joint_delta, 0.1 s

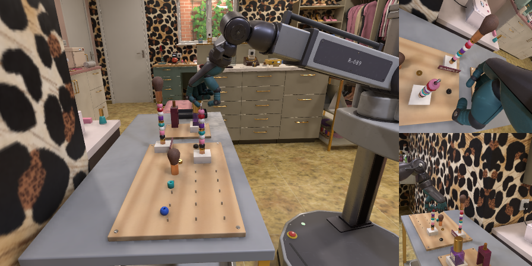R joints 1 105 69 -19 -83 37, 648 -57 143, -12 6 -99, 75 -65 -13, 10, tips 18 27 104, 18 68 106, 6 36 87, -9 31 78, -18 32 70. Torso joints 525. Base. Camera 808 599 316, -20 -91 -35, -98 22 -2

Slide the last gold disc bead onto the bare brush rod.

R527495501548524389501t500500500i500500500m500500500r500500500l500500500
